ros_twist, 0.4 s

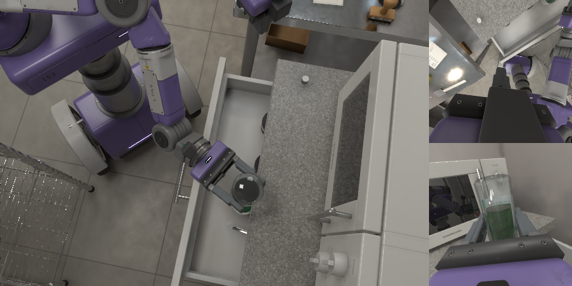R 627 105 238, 95 26 17, 27 -96 -5, 60. L 378 295 371, 0 0 -100, 0 -100 0, 0. Camera 675 -11 1040, -22 14 -97, 56 83 0

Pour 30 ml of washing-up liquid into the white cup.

right_twist: {linear: {x: 0.002, y: -0.008, z: -0.009}, angular: {x: 0.08, y: 0.02, z: 0.00}}
right_gripper: {position: 0.050}
left_twist: {linear: {x: 0.000, y: 0.000, z: 0.000}, angular: {x: 0.00, y: 0.00, z: 0.00}}
left_gripper: {position: 0.000}
